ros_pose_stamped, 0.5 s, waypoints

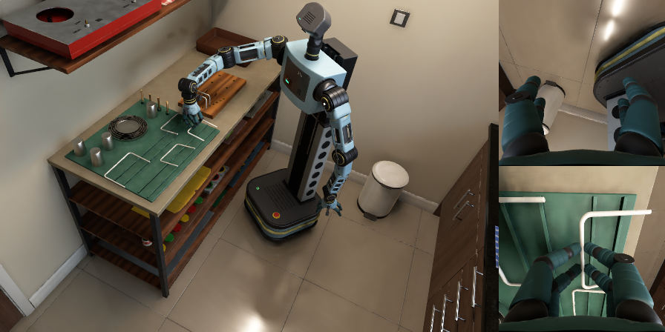R 570 -160 902, -8 11 -99, -56 82 14, 0, tips 19 -7 130, 19 10 131, -19 10 131, -19 -7 131. L -63 329 447, -31 -5 -95, 70 -68 -19, 112, tips 19 66 131, 19 -66 131, -19 -66 131, -19 66 131. Base. Camera 1107 1199 2128, -39 -58 -72, -88 47 10
right_pose: {position: {x: 0.5703, y: -0.1596, z: 0.9021}, orientation: {x: 0.295, y: -0.953, z: -0.067, w: 0.022}}
right_gripper: {position: 0.0003}
right_thumb: {thumb_x: 0.0186, thumb_y: -0.0069, thumb_z: 0.1302}
right_index: {index_x: 0.0186, index_y: 0.0096, index_z: 0.1306}
right_middle: {middle_x: -0.0186, middle_y: 0.0097, middle_z: 0.1307}
right_ring: {ring_x: -0.0186, ring_y: -0.0067, ring_z: 0.1307}
left_pose: {position: {x: -0.0630, y: 0.3288, z: 0.4467}, orientation: {x: -0.904, y: -0.396, z: 0.156, w: 0.039}}
left_gripper: {position: 0.1117}
left_thumb: {thumb_x: 0.0186, thumb_y: 0.0661, thumb_z: 0.1310}
left_index: {index_x: 0.0186, index_y: -0.0661, index_z: 0.1310}
left_middle: {middle_x: -0.0186, middle_y: -0.0661, middle_z: 0.1310}
left_ring: {ring_x: -0.0186, ring_y: 0.0661, ring_z: 0.1310}
base: {forward: 0.0000, left: 0.0000, turn_left: 0.000}

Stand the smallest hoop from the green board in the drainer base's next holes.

right_pose: {position: {x: 0.5697, y: -0.1872, z: 0.9821}, orientation: {x: 0.372, y: -0.924, z: -0.082, w: -0.003}}
right_gripper: {position: 0.0000}
right_thumb: {thumb_x: 0.0186, thumb_y: 0.0031, thumb_z: 0.1253}
right_index: {index_x: 0.0186, index_y: -0.0066, index_z: 0.1224}
right_middle: {middle_x: -0.0186, middle_y: -0.0066, middle_z: 0.1224}
right_ring: {ring_x: -0.0186, ring_y: 0.0094, ring_z: 0.1220}
left_pose: {position: {x: -0.0630, y: 0.3288, z: 0.4468}, orientation: {x: -0.904, y: -0.396, z: 0.156, w: 0.038}}
base: {forward: 0.0001, left: 0.0001, turn_left: 0.000}
